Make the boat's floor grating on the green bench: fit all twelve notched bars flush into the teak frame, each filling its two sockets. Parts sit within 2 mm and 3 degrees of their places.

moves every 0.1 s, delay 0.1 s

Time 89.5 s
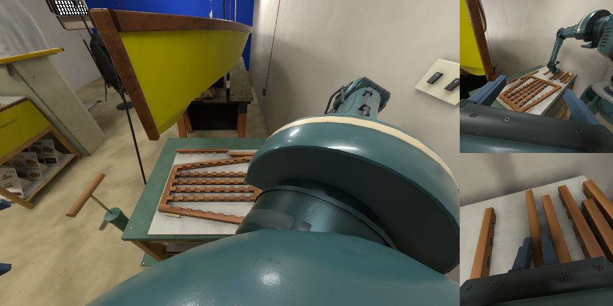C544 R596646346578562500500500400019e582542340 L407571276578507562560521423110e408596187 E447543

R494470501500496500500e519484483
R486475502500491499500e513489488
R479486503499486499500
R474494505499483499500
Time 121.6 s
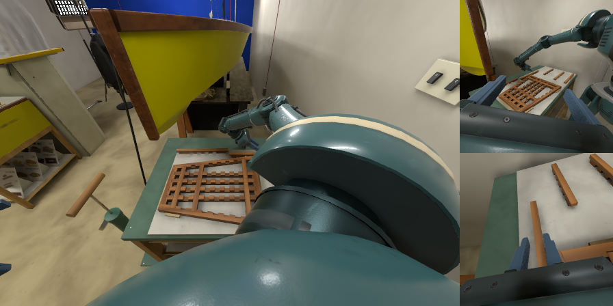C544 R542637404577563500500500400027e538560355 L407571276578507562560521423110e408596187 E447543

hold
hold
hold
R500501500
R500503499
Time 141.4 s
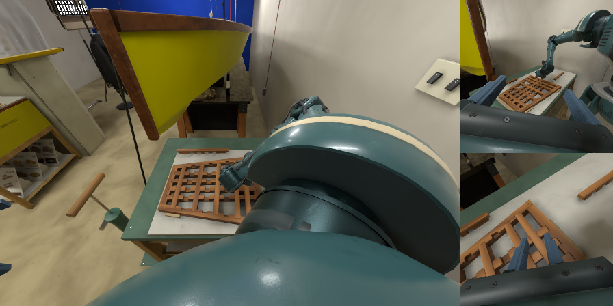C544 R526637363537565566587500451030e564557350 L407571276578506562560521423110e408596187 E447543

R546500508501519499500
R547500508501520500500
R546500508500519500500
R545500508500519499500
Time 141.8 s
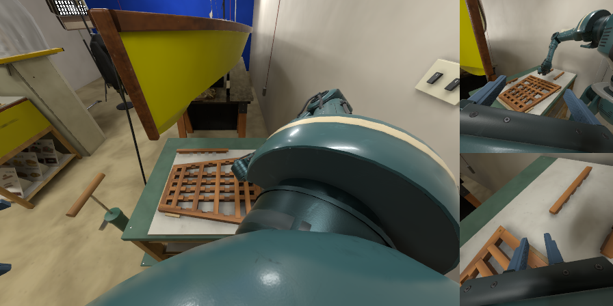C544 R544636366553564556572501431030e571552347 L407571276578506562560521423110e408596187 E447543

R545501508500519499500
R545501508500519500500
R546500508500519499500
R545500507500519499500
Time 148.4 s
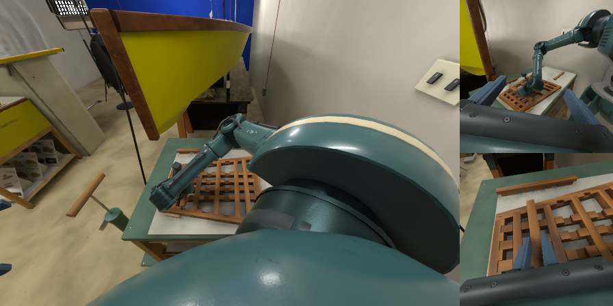C544 R457641355507562578599489500019e509571348 L407571276578507562560521423110e408596187 E447543

R501504500500500501500
R500505500
R500506500
R500507500
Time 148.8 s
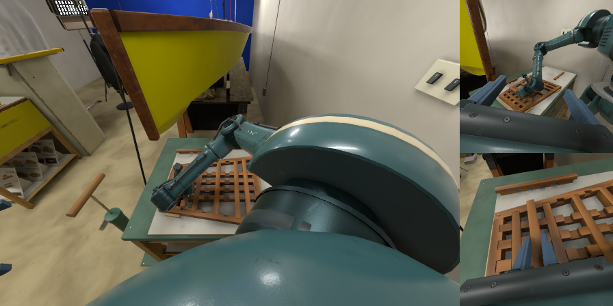C544 R457643355506562578600490500019e509572347 L407571276578507562560521423110e408596187 E447543

R500507500
R500506500
R500504500
R499502500
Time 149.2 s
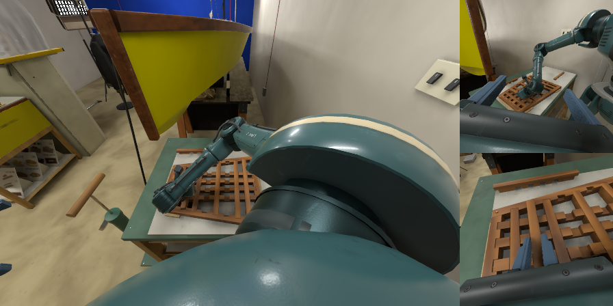C544 R457646355506562578600490500019e509573347 L407571276578507562560521423110e408596187 E447543

R499501500
R499501500
R499501500
R499501500500500502500
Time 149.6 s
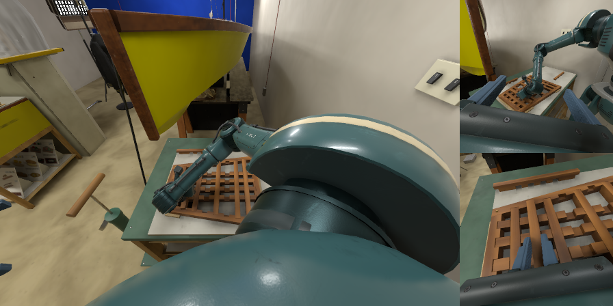C544 R457646355506562578600490500019e508574346 L407571276578507562560521423110e408596187 E447543

R500503500500500505500
R500505500500500506500
R500505500500500506500
R500504500500500505500
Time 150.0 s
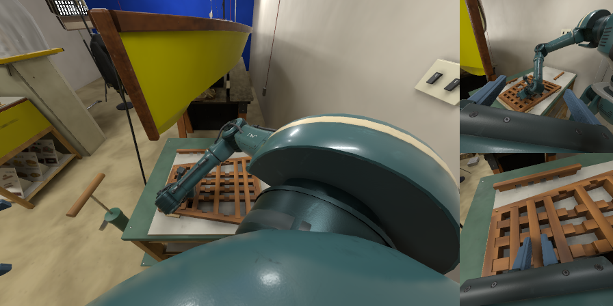C544 R457648355502563578600497500019e510574347 L407571276578507562560521423110e408596187 E447543

R500503500500500503500
hold
hold
R500501500499500500511
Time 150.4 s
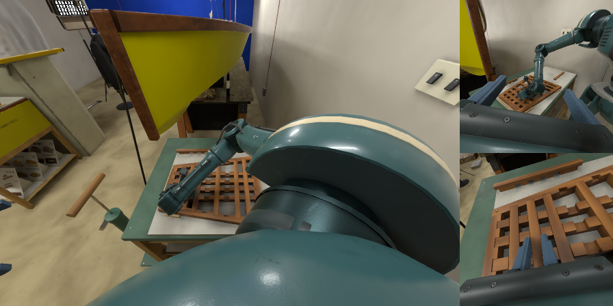C544 R457648355500562578600500500019e511575347 L407571276578507562560521423110e408596187 E447543

hold
R500500500500500500500
hold
R500497500
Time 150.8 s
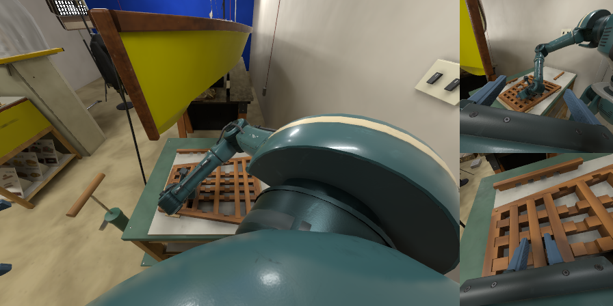C544 R457649355500563578600500500030e511575347 L407571276578507562560521423110e408596187 E447543

R500492500
R500482503500499500500
R501471506500496500500
R501465512500491500500
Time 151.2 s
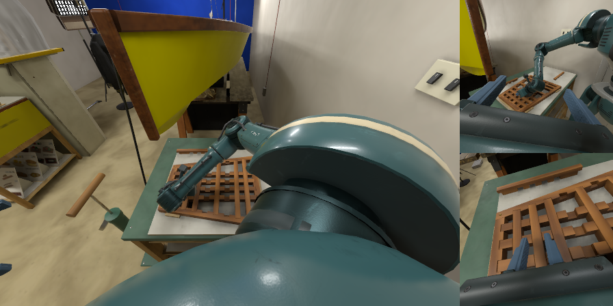C544 R457641356498563578600500503030e514571349 L407571276578506562560521423110e409596187 E447543

R501465519500486500500
R501473524500483500500
R502485525500481500500
R502495525500480500500
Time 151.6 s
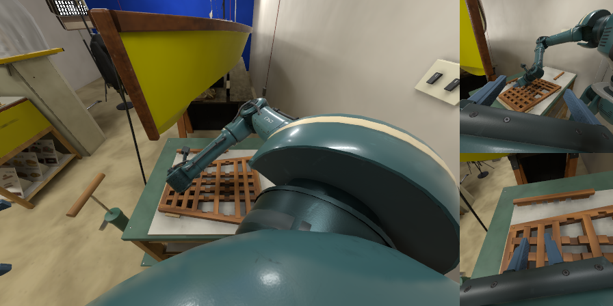C544 R457630364482563575597500523030e524562354 L407571276578506562560521423110e408596187 E447543

R501499525500480500500
R501500525500481500500
R502500525500481500500
R502500524500480501500
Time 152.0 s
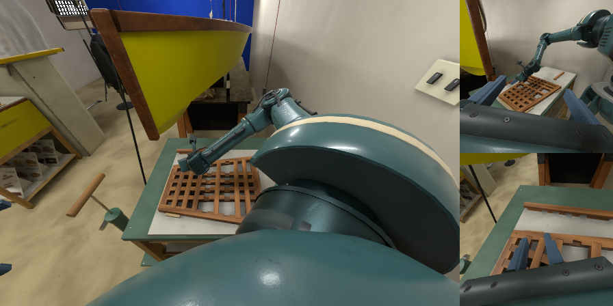C544 R458630375461563567587500550030e539555356 L407571276578506562560521423110e408596187 E447543

R501500524500480501500
R502500524500480500500
R501500523500480500500
R502500523500480500500
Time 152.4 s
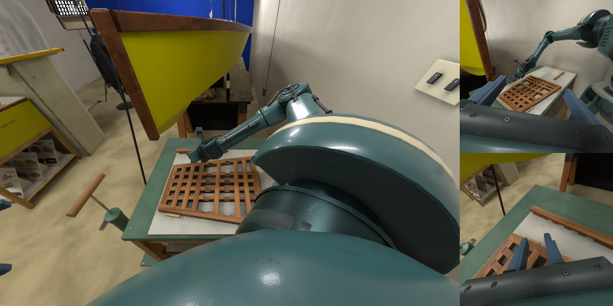C544 R459630387441563551565500576030e552551355 L407571276578506562560521423110e408596187 E447543

R503500523500481500500
R502499523500481501500
R503500523500480500500
R503500522500480500500
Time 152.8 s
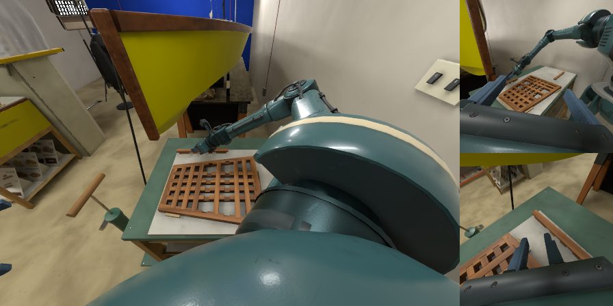C544 R461630397429563532541500591030e552548355 L407571276578507562560521423110e408596187 E447543

R503499523500480500500
R504501522500481500500e483507503
R503500522500481500500e478514503
R504501519500482500500
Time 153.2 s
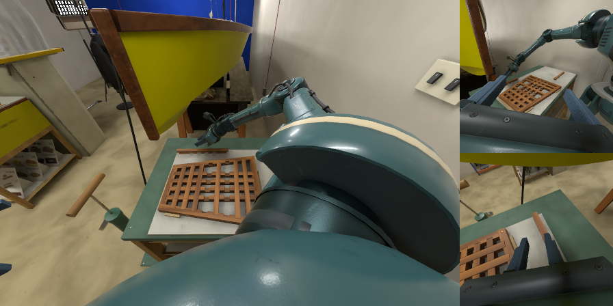C544 R462629406424563513516499599030e547548356 L407571276578507562560521423110e408596187 E447543

R503500516500486500500
R502500511500491500500
R501500505500496500500
hold
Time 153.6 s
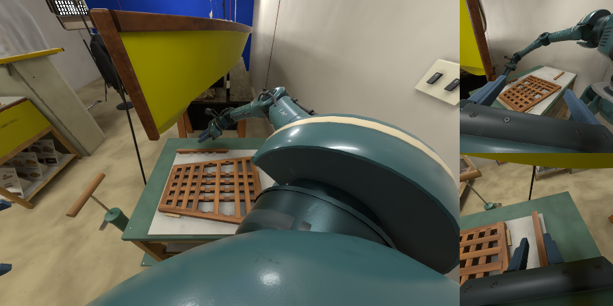C544 R463630411423563498498500600030e537555356 L407571276578507562560521423110e409596187 E447543

R500500500500500500500
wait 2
L500501500
R500505500e499505500 L500505500e499505500
R500513500e499513500 L500513500e499514500
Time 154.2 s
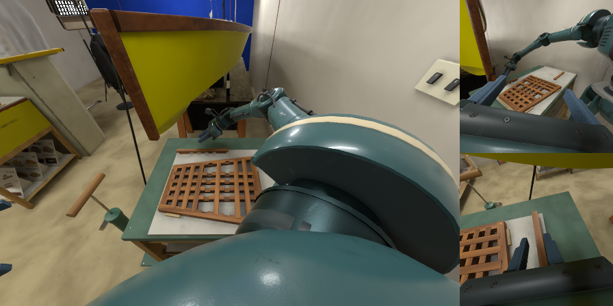C544 R463630412423563498497500600030e536555356 L407571276578507562560521423110e408596187 E447543

R500520500e500520500 L500520500e500520500
R500522500e500522500 L500521500e500521500
R500517501e500519500 L500517500e499519500
R500510500 L500511500e499512500
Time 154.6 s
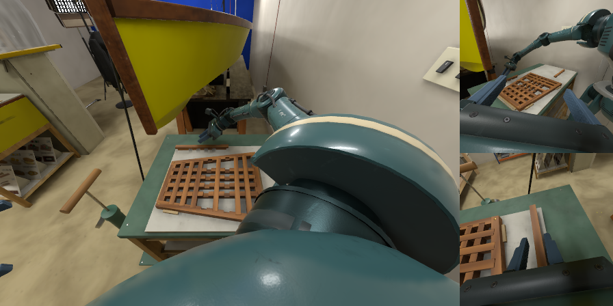C544 R463630412423563498497500600030e536554356 L407572276578506562560521423110e409595187 E447543

hold
hold
L500500500
hold
hold
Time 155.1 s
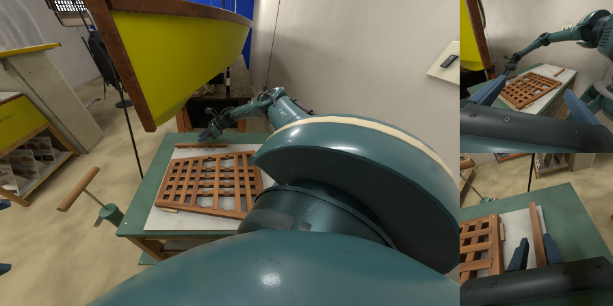C544 R463629412423563498498500600030e537555356 L407571276578507562560521423110e408596187 E447543

R500502500
R500503500
R499508499
R499513499500499501500
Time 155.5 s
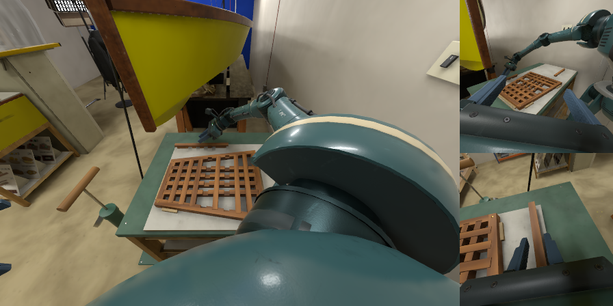C544 R463630412423563498498500600030e536555356 L407571276578507562560521423110e408596187 E447543

R500516499
R501516500500500500500
R500512500
R500507500
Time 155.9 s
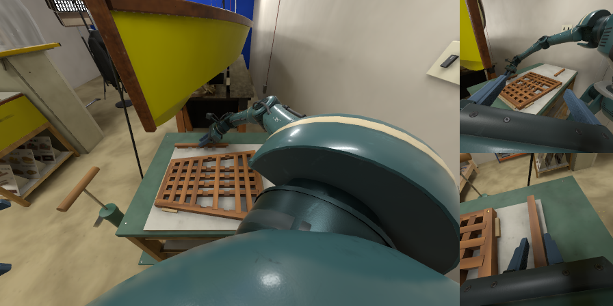C544 R463637411422563498497500600030e533561355 L407571276578507562560521423110e408596187 E447543

R500503501
hold
hold
R499500499500500500470
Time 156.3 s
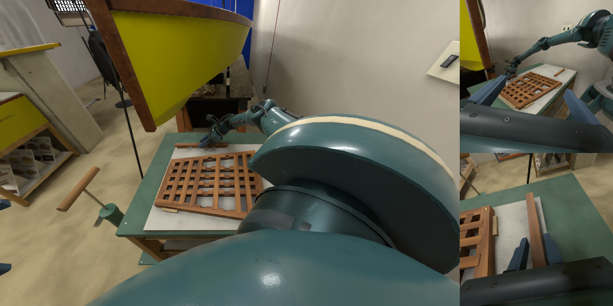C544 R463638411422563498497500600030e531563355 L407571276578507562560521423110e408596187 E447543

hold
hold
hold
hold
